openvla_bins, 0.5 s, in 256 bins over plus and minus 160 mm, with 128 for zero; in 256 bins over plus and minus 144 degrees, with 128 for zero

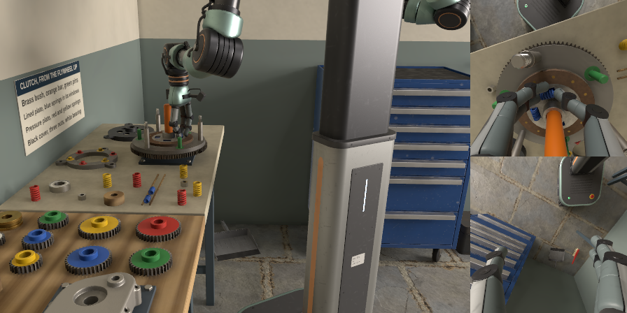R 407 -305 1600, -1 95 33, -88 15 -45, 126, tips 0 -75 146, 12 74 147, -12 74 147. L -165 -75 1366, 1 94 34, -36 32 -87, 13, tips 0 17 145, 12 -7 145, -12 -20 147. Base. Camera 455, 1 -95 -32

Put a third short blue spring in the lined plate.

128 128 128 128 128 128 255 128 128 128 128 128 128 128 128 128 128 128 128 128 128 128 51 128 132 128 128 119 129 128 124 128 128 128 128
